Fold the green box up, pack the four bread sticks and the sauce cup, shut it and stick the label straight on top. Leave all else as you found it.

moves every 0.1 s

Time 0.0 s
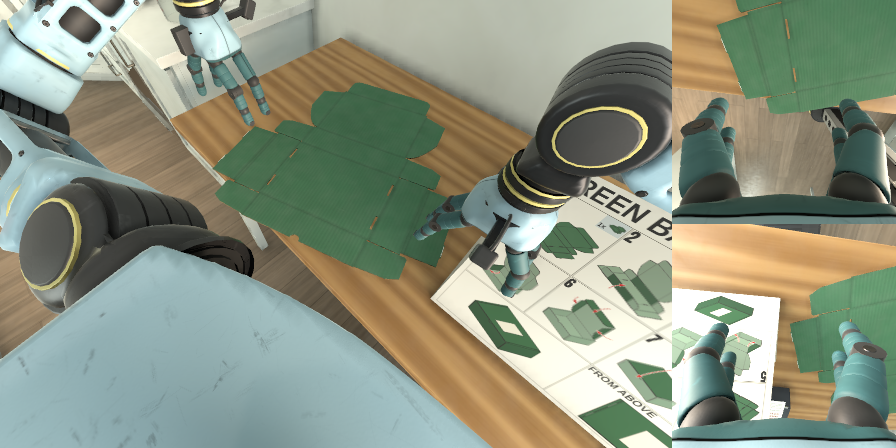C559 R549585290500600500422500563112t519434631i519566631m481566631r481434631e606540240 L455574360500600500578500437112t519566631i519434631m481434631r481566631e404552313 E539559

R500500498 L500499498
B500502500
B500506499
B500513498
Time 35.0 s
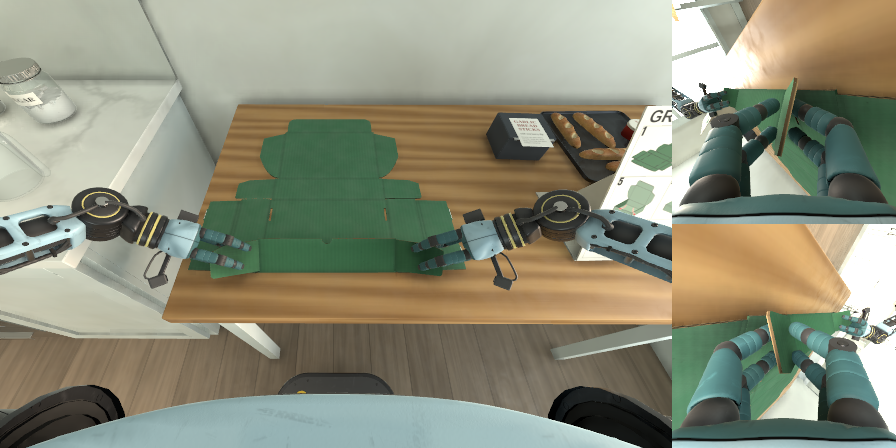C556 R546619310422562499441426466007t519490630i519513631m481516632r481487631e629558250 L454619311579562499442574533005t519509630i519488631m481486632r481513631e376553250 E500556

R500504508477520496500m500483493 L500503509477481505500t499500500
R500502505485514497500t500503499 L500502505485487503500t500500501m500514494
R500501502496504498500t501504499m500481492 L500501501496496502500
R500501499508493498500t501504499m500479491 L500500499509507502500m500516493
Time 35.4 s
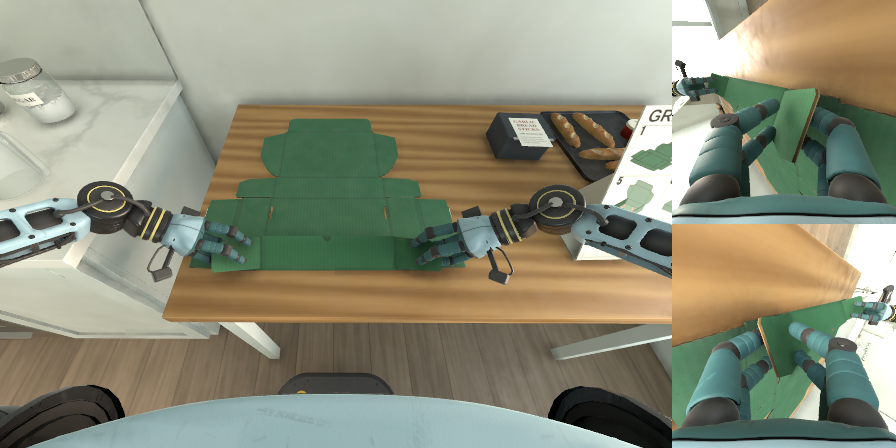C556 R546620312424565500436425484010t518487631i519513631m481518633r481487631e628559253 L454620313577564499437576516010t518514632i519488631m481484632r481513631e377553253 E500556

R501500498518485498500m500477491 L499499497519516502500m500517493
R501499496524479497500t501505499m500477491 L499498495525521502500
R502498493527477497500m500478491 L499497493527524503500t500496498m500515493
R502497491528475496500m500480491 L498496492528525504500
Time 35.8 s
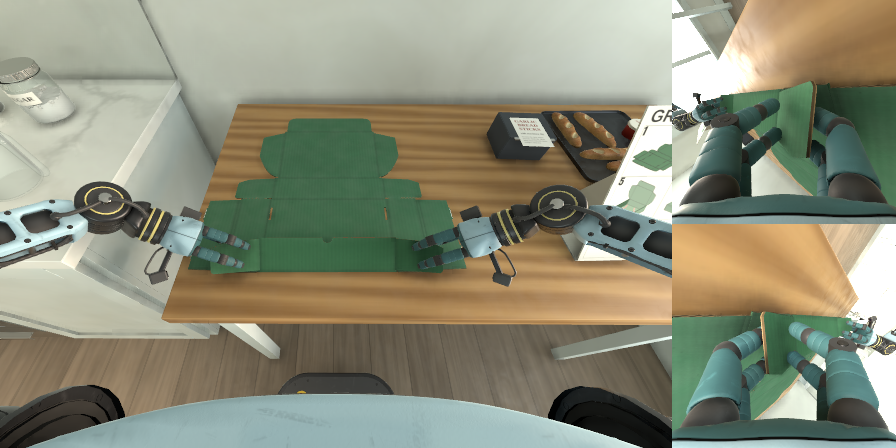C556 R546619310426567500441434453009t519487632i519513631m481509630r481487631e628558251 L453619311575567499442566548009t518513632i519488631m481492630r481513631e377553251 E500556

R503497491528474495500 L498496492528526504500t500496498
R503497492528473495500m500487493 L498496492528526504500m500508496
R502497493528472493500m500491494 L497497493528527506500m500505498
R502497493527471491500t500504498m500494496r500501500 L497497493527529509500m500502499
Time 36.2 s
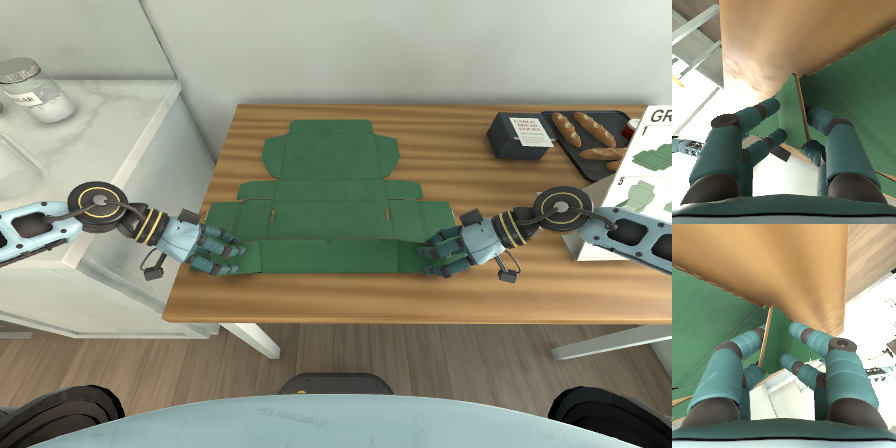C556 R547619308430571500457457420008t519488631i519513631m481502626r481486631e629557249 L453619309571571499457543579007t518511631i519488631m481496627r481513631e376553248 E500556

R503496492526470488500m500497498 L497497492527530512500t501499499m500500501
R503496492526469486500t500503498m500501500 L497497492527531513500m500498501
R503496492526467483500m500503502 L497496492527534516500m500497502
R503496491526462477500t500501500m500504503e499497512 L497496491526538522500t500501500m500496501
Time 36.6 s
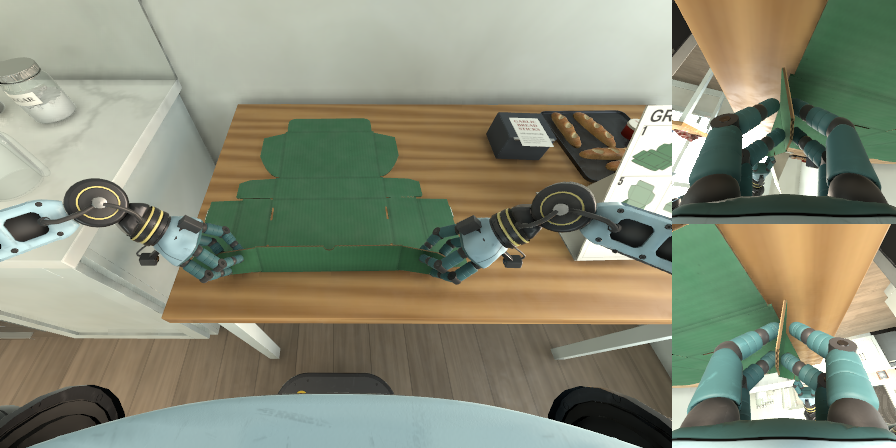C556 R548618306442581500484488402006t519490630i519513631m481504627r481487631e629556250 L451618307558581499485512598006t519510630i519488631m481494629r481513631e376552247 E500556

R503497492522464476500m500505503r500502500 L497496492523536523500t500501501m500495502
R503497495515475482500t500499500m500505503r500501500e498499514 L497498494515525517500t499502501m500495502e502494510
Rt500498500m500506502 L498498497m500496502
Rt500497501 L499499498503505504500m500497501
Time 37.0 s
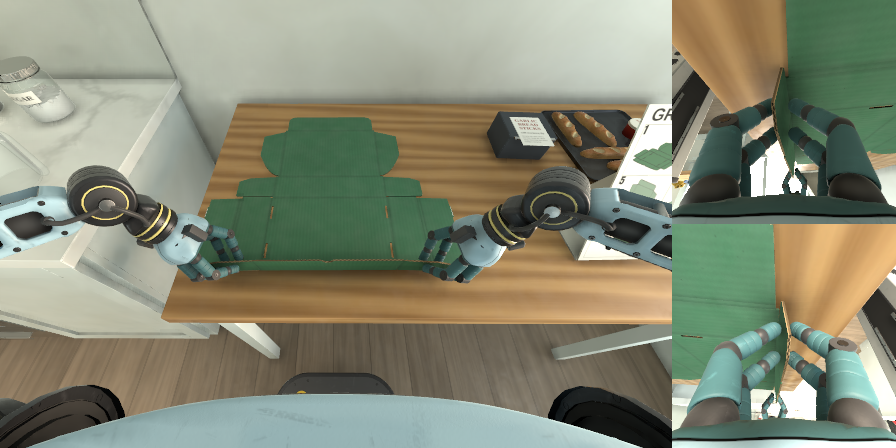C556 R549617305458591500510505401008t519489630i519513631m481510630r481488631e628555253 L450617305543590500511495599008t518512631i519488631m481489631r481513631e376551250 E500556

Rm500504501
hold
hold
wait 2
R495499506509480499500 L498499505509519501500
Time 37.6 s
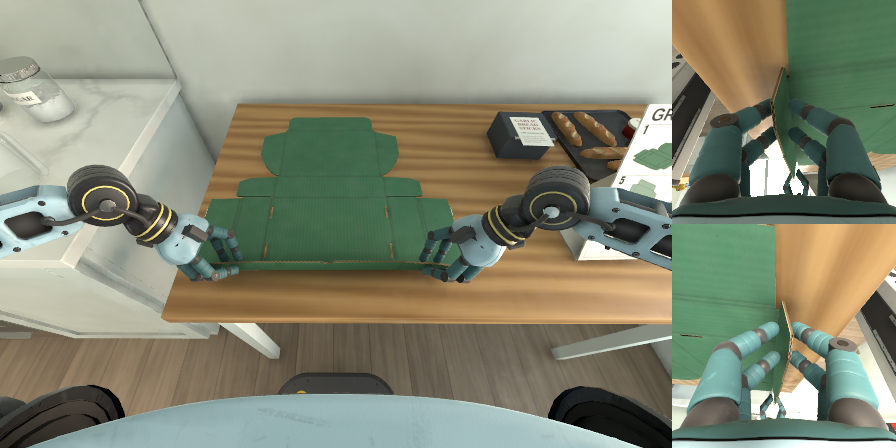C556 R549617305458591500511505401009t519487631i519513631m481512631r481488631e628555253 L450617305542591500512495599008t518512631i519488631m481487631r481513631e376550250 E500556

R492498512517462497500 L496498510517536503500
R490497517520453496500 L498497515520545504500
R490496518519455495500 L502496517519544504500
R490496517517459495500 L507496516517541504500
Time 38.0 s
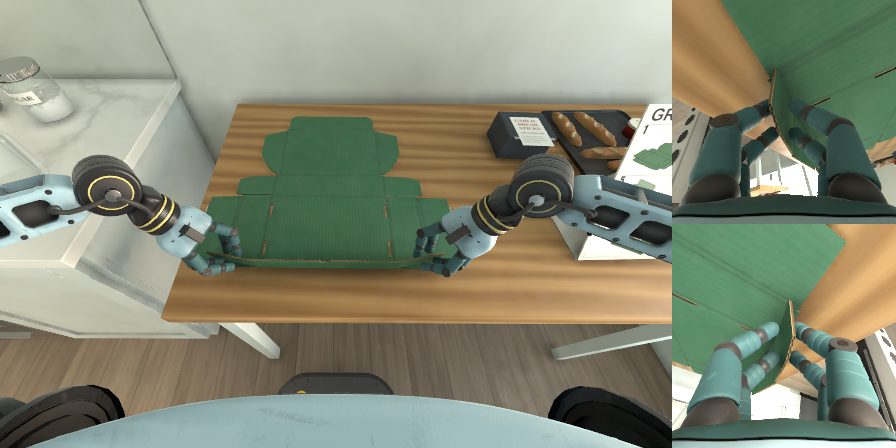C556 R547616309462592500551521416010t519487631i519513632m481512631r481487631e626557260 L450616309539592500550479584009t518512631i519487631m481487631r481513631e377549254 E500556

R489496515516461495500i500499499 L510496515516539504500r500499500
R487496514515461495500 L512496513515538505500
R485496513514461495500i500498499 L514496512515539505500i500501500
R484497511514461495500 L516496511515539505500e512491526
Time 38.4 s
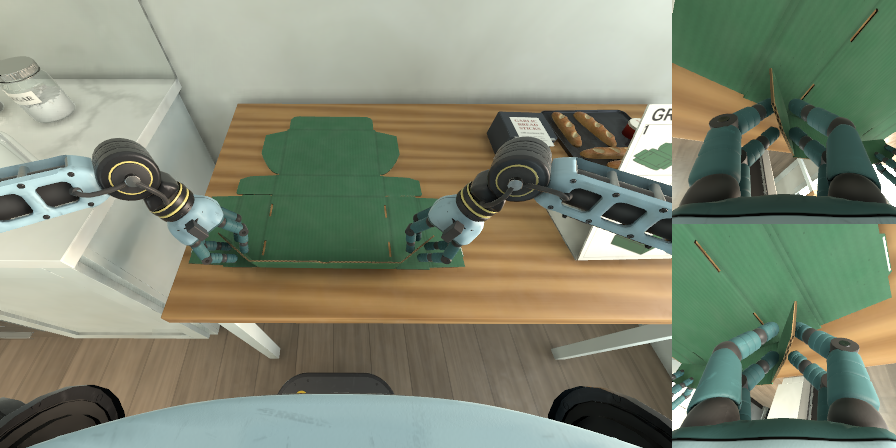C556 R543615314467594500581528449011t519487631i519514631m481512631r481487631e622559268 L453615314534594500581471552009t518512631i519486631m481487631r481513631e380547262 E500556

R483497510513460496500i500497499 L517497510514540504500
R482497508513460496500 L519497508513540504500i500502500r500498500
R481498506513459496500i500496499 L520498506513541504500r500499500
R480499503513459495500r500502499e482500524 L520498504512541504500
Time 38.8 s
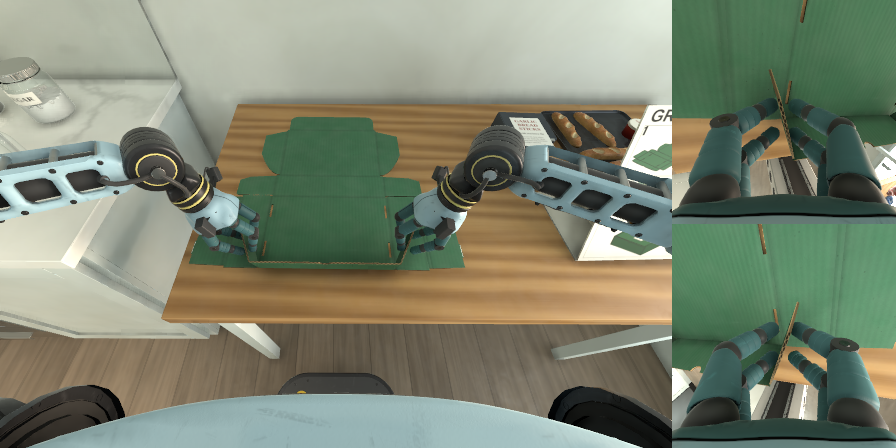C556 R538615317472596500596528493011t519487631i519514631m481512631r481486632e617560275 L458615317529596500595471508009t518512631i519487631m481487631r481513631e384545270 E500556

R479500501512458495500r500503499e483499523 L521499502512541504500i500502500
R479500499511458495500i500496499 L521499500512542504500e515493521
R480500497510458496500i500496499 L521499497511542504500
R481500495509461496500r500505498 L520500495510539504500
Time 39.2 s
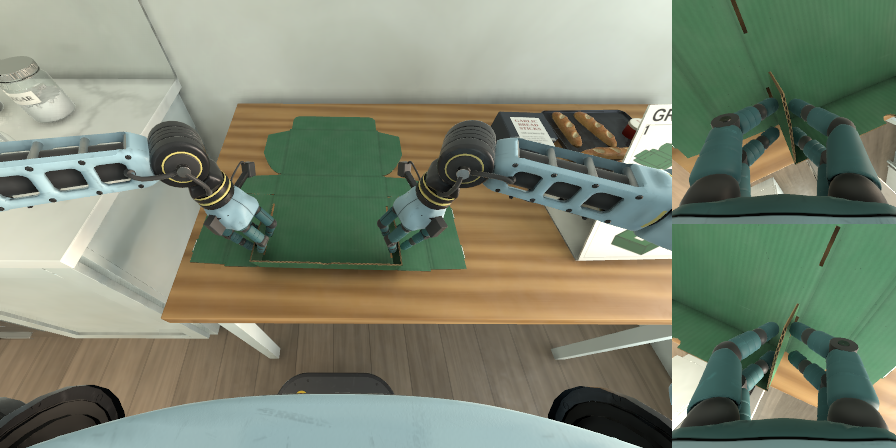C556 R531614317477597500589521539010t519487631i519513631m481512631r481485632e612559282 L465614317524597500589478461009t518512631i519487632m481487631r481513631e389543277 E500556

R483500494507469497500t500495500i500501499m500505500r500500498 L518500494507530503500t500505500i500498499m500495500r500505500
R493499497502495499500i500502499 L507499497501505501500i500497499r500505500
R505495501496522501500t500495500i500504499m500506500r500497499 L495496501495477499500t500506500i500495499m500495500r500506500
R518490503490545503500t500495500i500507500m500505500r500494501 L482490503490455497500t500505500i500493499m500495500r500505500
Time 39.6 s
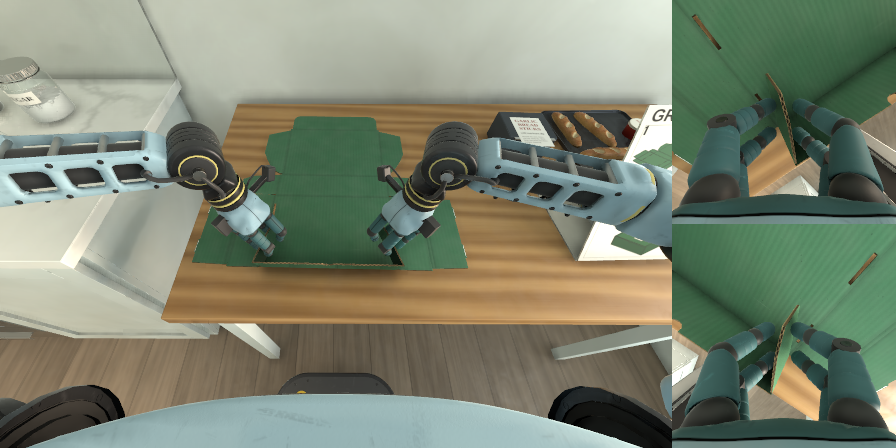C556 R528614316479598500583518553016t519483631i519515630m481517631r481485630e609560284 L468614316522598500583481448017t518517631i519484631m481483631r481517631e391543279 E500556

R527484502486558505500i500507500m500504500r500494501 L473484502486442495500i500493499e481499474
R534475500484563506500i500506500 L467475500484437495500
R537469498483564506500i500502500 L463469498482436494500i500499500
R535473502481564506500i500499500 L465473502480436494500i500501501
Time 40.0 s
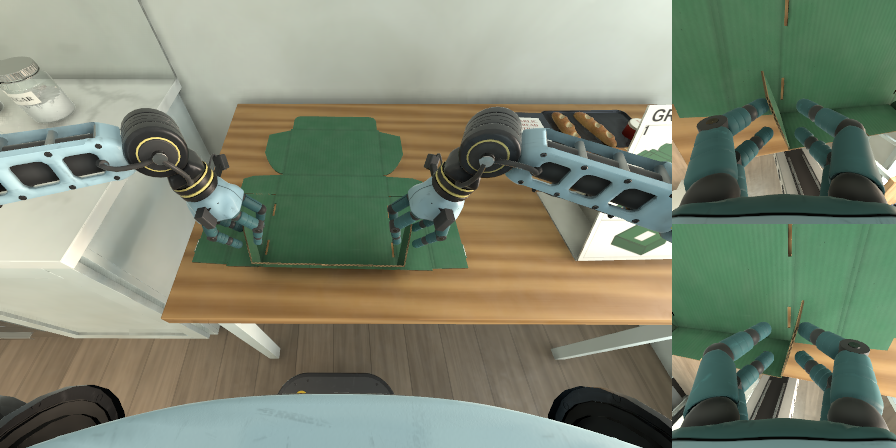C556 R538608317473596500596527489027t519479631i519522631m481520631r481480631e617558276 L459608317527596500595473512027t518520631i519477630m481480631r481521631e384543270 E500556

R531482508478565506500 L469482508478436494500i500502501
R527490514476565506500 L473490514476435495500
R525494517475565506500 L476494517475435495500i500501500e497500493
R522495519476565506500e506495491 L478496518475435494500e498499495
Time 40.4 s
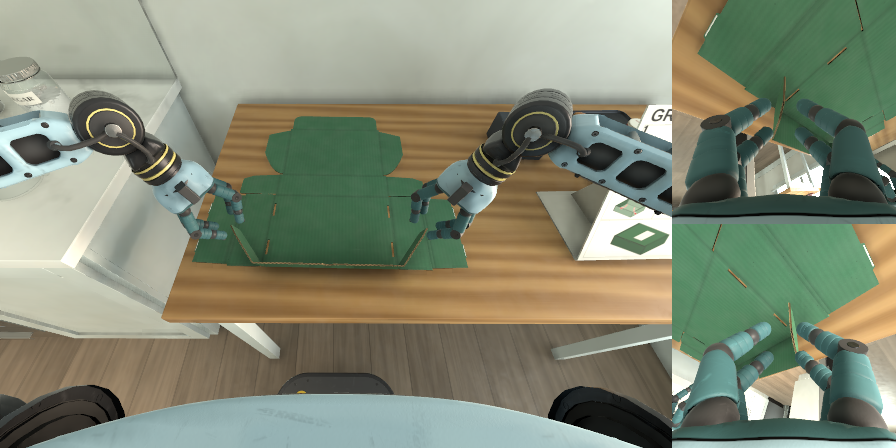C556 R547603321466594498562521424026t519479631i519521631m481521631r481480631e621556270 L449603321534594498561479577025t518521631i519479631m481479631r481521631e381544263 E500556

R520496520475565506500 L480496520475436494500
R518497523473563507500 L482497523472437494500
R516499528469561508500 L484498528468440493500
R513501534465559509500 L488501534465442491500
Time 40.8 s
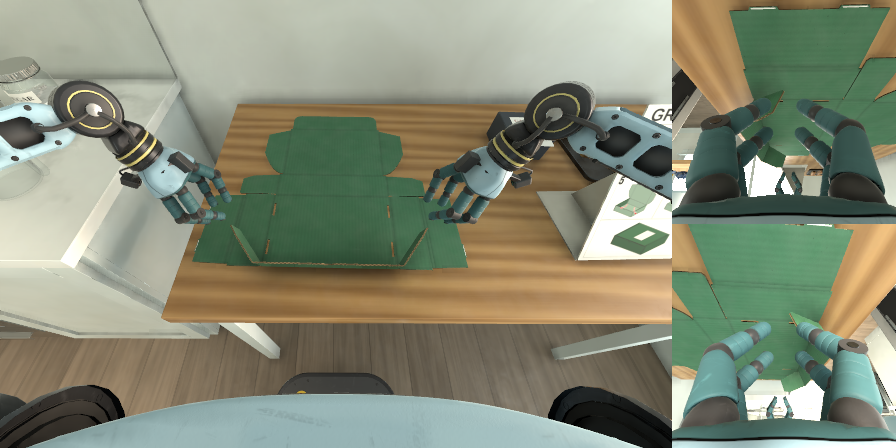C556 R552602328458591497497496400025t519479631i519521631m481521631r481480631e622555269 L444602328543590497496505600025t518521631i519479631m481479631r481521631e381544264 E500556

R510502538463557511500 L491502538463443490500
R507503540462556512500 L494503540462443489500e517499529
R505504540462556512500 L495504541462443489500
R504505540462557512500 L496505540462443488500
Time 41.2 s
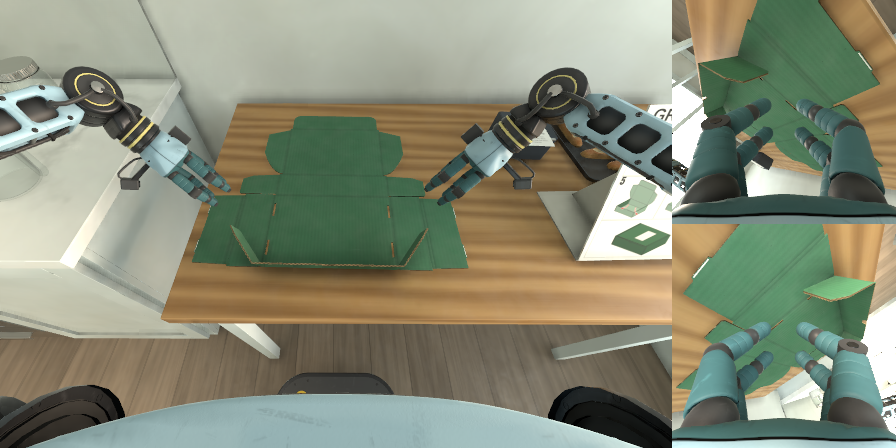C556 R555603340443582492445455430025t519479631i519521631m481521631r481480631e618557275 L441603340557582492444546569025t518521631i519479631m481479631r481521631e386543272 E500556

R504508540463555512500 L496508540463445489500
R505513541469547510500 L495513541469453490500
R506519542476537508500 L494519543476464492500
R506523539485523505500 L494523540485477495500
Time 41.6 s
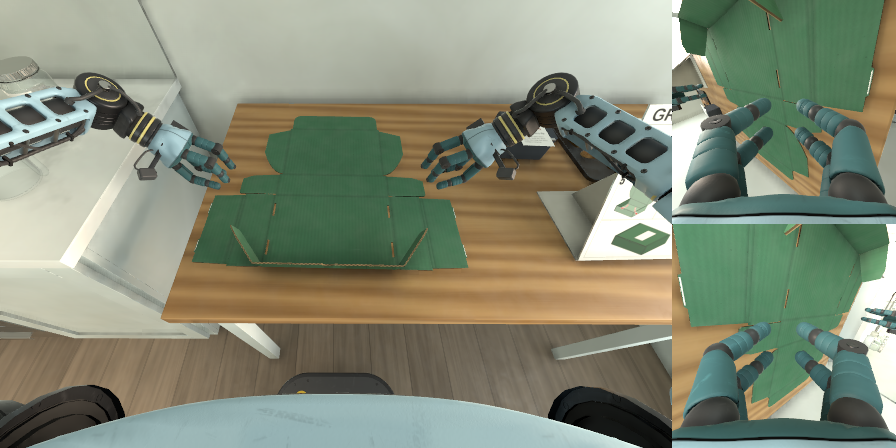C556 R556606354431573497428432487025t519479631i519521631m481521631r481480631e612560281 L440606353569572497428569512025t518521631i519479631m481479631r481521631e392547281 E500556

R506524533 L495524534
R504518522 L497518521
R502510511500502499500
L499504502
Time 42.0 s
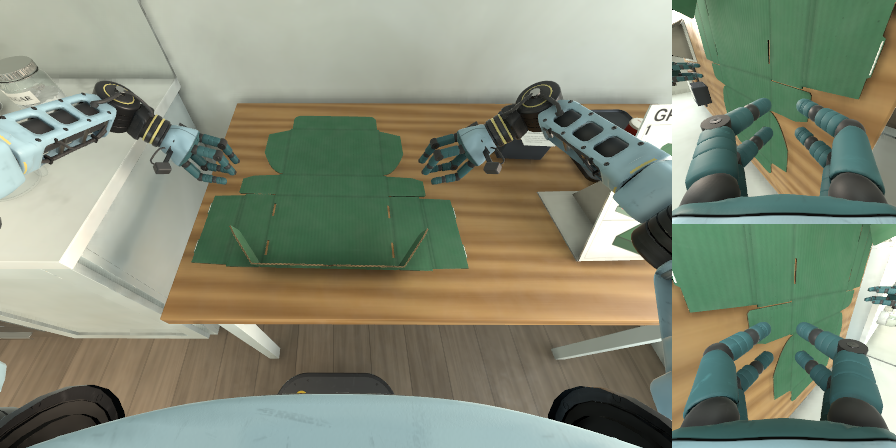C556 R557612362429571499429429500025t519479631i519521631m481521631r481480631e605563287 L439612362571570499430571499025t518521631i519479631m481479631r481521631e399552288 E500556

hold
L500500499
hold
R500503499 L501502500
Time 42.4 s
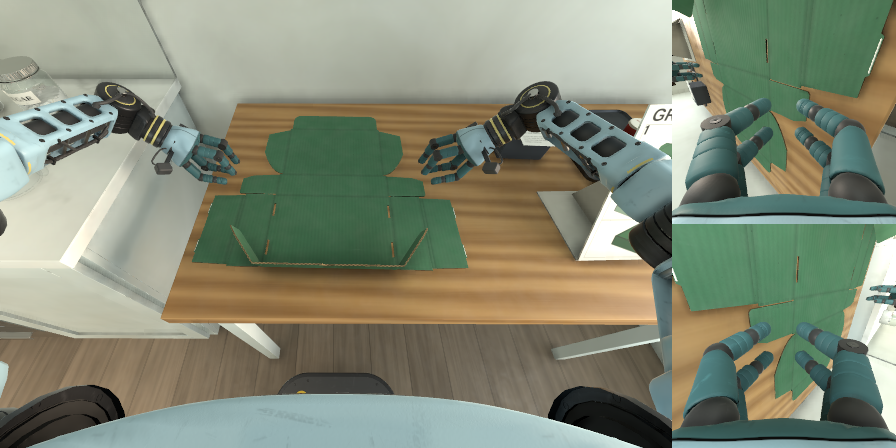C556 R557612363430571500429430500025t519479631i519521631m481521631r481480631e605563287 L439613363571571500429571500025t518521631i519479631m481479631r481521631e400552288 E500556

R502516499500501501500 L505515504500501500500
R504530499500502501500 L509528508500502500500
R503532499 L510532508
R501526499 L509526505
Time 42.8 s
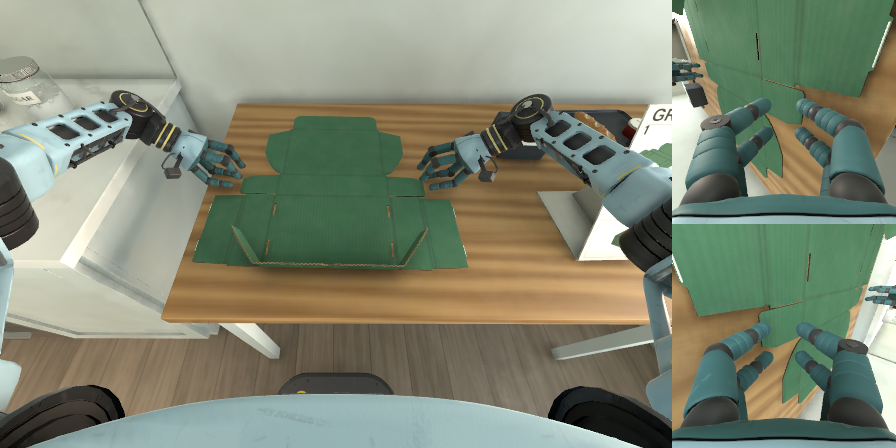C556 R558619363429571500429429501025t519479631i519521631m481521631r481480631e604566288 L440619365571571499429571501025t518521631i519479631m481479631r481521631e405557292 E500556

R498515498500501500500 L511515501
R495507498 L514507498
R495503498 L516502497
R496502499 L517502498
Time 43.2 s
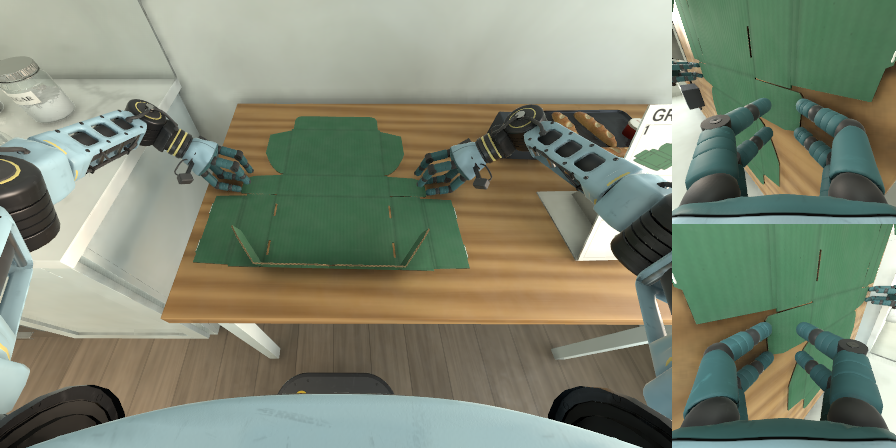C556 R557623363429571501429429501024t519480631i519521631m481521631r481480631e603568288 L444623366571571499429571501025t518520631i519479631m481479631r481520631e407559293 E500556

L515502499t500501501
R498502499 L515502499
R497501499r500500501 L513502499i500502499m500502499
R496500500 L512501499t500496499i500507498m500507498r500493498
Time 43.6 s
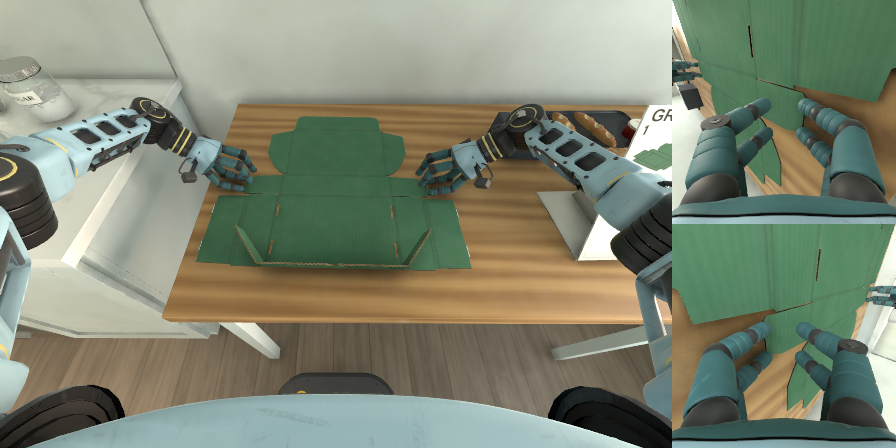C556 R558623364430571501429430501026t519478631i519521631m481521631r481478631e603568288 L446622366570572499428570501027t518523631i519479631m481480631r481523631e408558294 E500556

R495496500 L511497499t500494499i500509498m500509498r500491498
R494491499t499501500 L511492498i500507498m500507498
R492486499m500498500r500502500 L511485498
R490481498t500507498i500494498m500493498r500510497e502491501 L512479498
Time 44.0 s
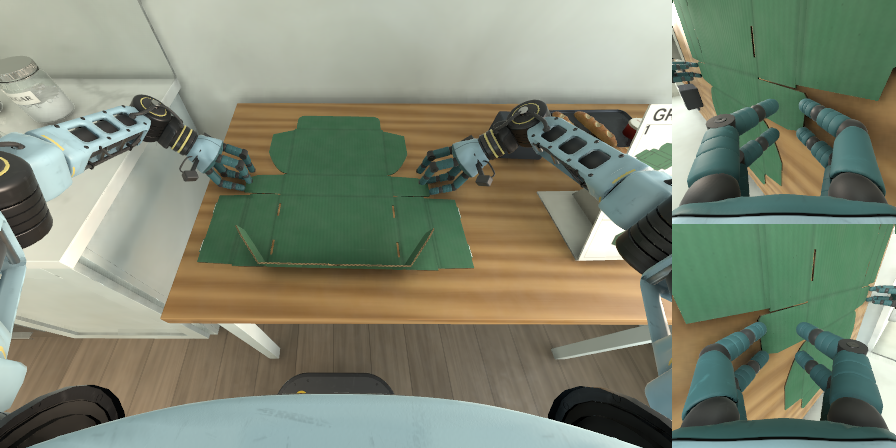C556 R558621363430572501428430502031t518473632i519521631m481521631r481473632e604566287 L447621365569572499428569501020t518523631i519487629m481488629r481523631e406556293 E500556

R488477498t500511497i500492498m500491497r500514496 L513477497
R485476498 L515476497
R482478498m500496499 L517478497
R481482499 L518482498r500490497
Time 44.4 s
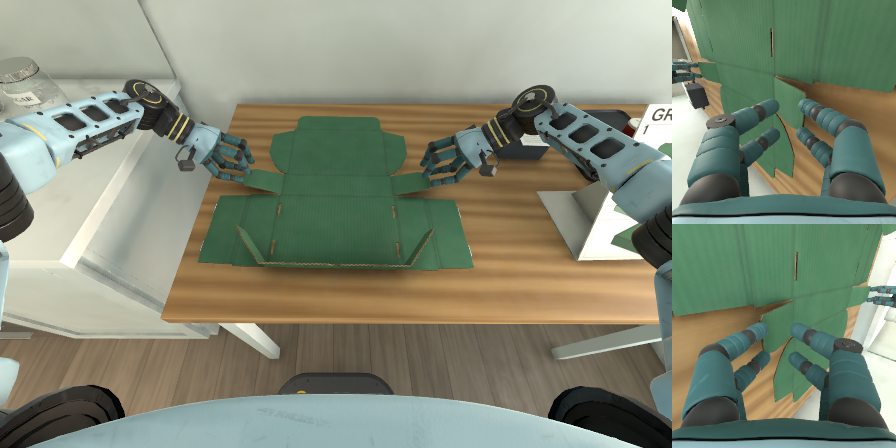C556 R557613364431572501428431501020t519477630i519514629m481512629r481477630e605563287 L448613366569572499428569501018t518522631i519487629m481488629r481522631e405552292 E500556

R487490499i500498500m500498500r500511498 L512491498m500499500r500491498e502494501
R496500498t500506499i500497499m500497499r500510498 L503500498i500499501m500498501r500494499
R509512498t500505500i500495498m500496498r500509498 L489512499500500498500t500500501i500497501m500497501r500498500
R519519498500500502500t500503500i500495498m500496498r500508498 L480519499i500496501m500496501r500501501
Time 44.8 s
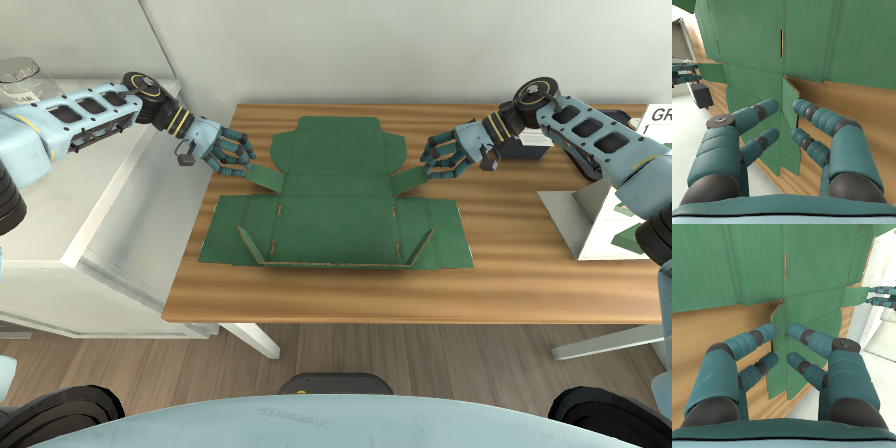C556 R556611364430572501428430501008t519487628i519511628m481510628r481487628e606562288 L449611366570572499428570501013t518516629i519487629m481487629r481516629e405551293 E500556

R518517498t500500501i500498500m500499500r500504500 L480516499t500502501i500496501m500496501r500502501
Rt500492503i500512504m500512504r500490504 L486509498t500503501i500494502m500494502r500505502
Rr500488504
Li500496501m500496501
